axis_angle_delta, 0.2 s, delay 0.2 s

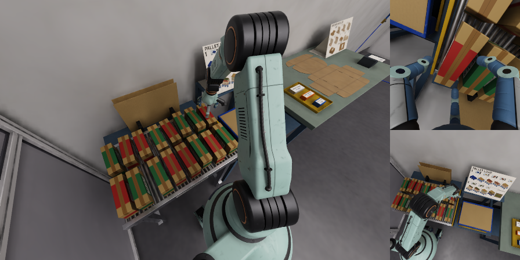R 499 -202 130, 12 -1 -99, 12 99 0, 93, tips 0 -55 147, 47 28 147, -47 27 147. Base. Head -31 55. Camera 32 173 748, 49 -30 -82, -52 -85 0

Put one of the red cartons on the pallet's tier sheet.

position: 0.9 1.2 -0.1; rotation: -0.11 0.05 0.99 1.5; gripper: 9.3; thumb: 0.0 0.0 0.0; index: 0.0 0.0 0.0; middle: 0.0 0.1 0.0
base: 0.0 0.0 0.0
